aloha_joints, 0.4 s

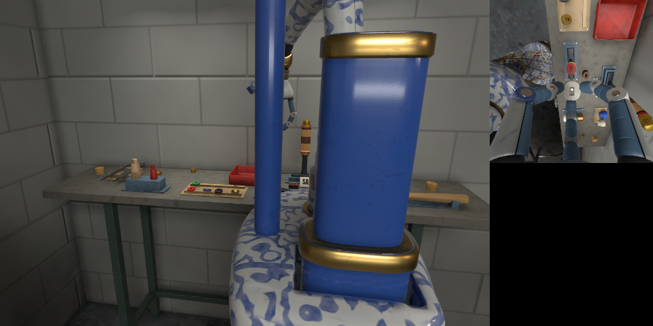R joints -12 6 15 111 -1 61 58, 403 170 251, 2 2 -100, 86 -52 1, 28, tips 0 -22 146, 20 12 146, -18 10 146. Torso joints 526. Base. Camera -646 91 431, 94 17 -28, 17 -98 -1
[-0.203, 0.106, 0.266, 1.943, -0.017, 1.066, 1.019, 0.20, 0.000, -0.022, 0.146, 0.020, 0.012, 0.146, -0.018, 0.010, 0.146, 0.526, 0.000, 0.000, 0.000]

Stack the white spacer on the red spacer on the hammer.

[-0.205, 0.125, 0.264, 1.978, -0.023, 1.013, 1.022, 0.09, 0.000, -0.019, 0.145, 0.015, 0.009, 0.144, -0.015, 0.008, 0.144, 0.526, 0.000, 0.000, 0.000]
